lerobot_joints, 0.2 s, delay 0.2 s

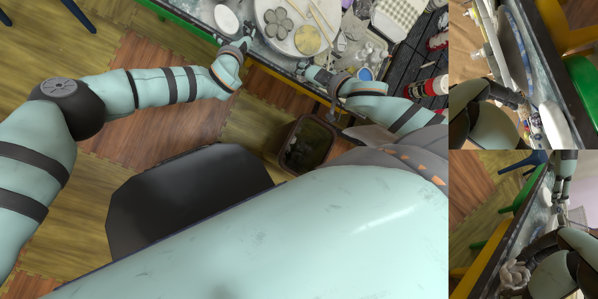R joints -32 62 7 121 19 -15 10, 337 -446 37, 21 -31 -93, 82 57 0, 34, tips 13 15 105, 18 63 106, 3 61 106. L joints 85 -5 -92 63 -4 -57 43, 518 -261 50, 84 -4 -54, 2 100 -4, 79, tips 13 7 104, 18 -84 106, 3 -86 105. Torso joints 10. Camera 287 -28 595, -12 -17 -98, -35 -91 20
{"right_j1.pos": -31.6, "right_j2.pos": 62.1, "right_j3.pos": 7.5, "right_j4.pos": 120.9, "right_j5.pos": 19.2, "right_j6.pos": -14.5, "right_j7.pos": 9.9, "right_grip.pos": 42, "right_thumb_x.pos": 13.0, "right_thumb_y.pos": 15.5, "right_thumb_z.pos": 104.6, "right_index_x.pos": 18.1, "right_index_y.pos": 63.0, "right_index_z.pos": 105.5, "right_middle_x.pos": 3.1, "right_middle_y.pos": 61.0, "right_middle_z.pos": 105.6, "left_j1.pos": 85.1, "left_j2.pos": -4.7, "left_j3.pos": -92.5, "left_j4.pos": 63.3, "left_j5.pos": -3.8, "left_j6.pos": -56.6, "left_j7.pos": 43.4, "left_grip.pos": 98, "left_thumb_x.pos": 12.9, "left_thumb_y.pos": 6.9, "left_thumb_z.pos": 104.1, "left_index_x.pos": 17.7, "left_index_y.pos": -83.9, "left_index_z.pos": 105.9, "left_middle_x.pos": 3.5, "left_middle_y.pos": -85.9, "left_middle_z.pos": 105.3, "t1.pos": 10.2}

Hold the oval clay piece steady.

{"right_j1.pos": -41.8, "right_j2.pos": 64.8, "right_j3.pos": 17.7, "right_j4.pos": 129.0, "right_j5.pos": 22.5, "right_j6.pos": -16.5, "right_j7.pos": 12.8, "right_grip.pos": 24, "right_thumb_x.pos": 13.3, "right_thumb_y.pos": 26.5, "right_thumb_z.pos": 102.8, "right_index_x.pos": 17.5, "right_index_y.pos": 55.7, "right_index_z.pos": 104.6, "right_middle_x.pos": 3.3, "right_middle_y.pos": 57.5, "right_middle_z.pos": 104.0, "left_j1.pos": 84.5, "left_j2.pos": -4.8, "left_j3.pos": -91.9, "left_j4.pos": 63.0, "left_j5.pos": -4.5, "left_j6.pos": -56.2, "left_j7.pos": 42.8, "left_grip.pos": 98, "left_thumb_x.pos": 12.8, "left_thumb_y.pos": 7.1, "left_thumb_z.pos": 104.9, "left_index_x.pos": 17.8, "left_index_y.pos": -86.6, "left_index_z.pos": 105.4, "left_middle_x.pos": 3.4, "left_middle_y.pos": -86.0, "left_middle_z.pos": 105.2, "t1.pos": 10.3}
